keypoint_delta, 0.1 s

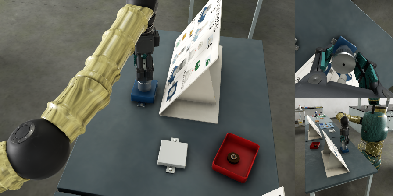R -16 676 789, 0 100 0, -14 0 99, 68. Base. Camera 794, 0 72 70, 100 0 0

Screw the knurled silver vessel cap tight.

R500501500512499503488499498 B500500500
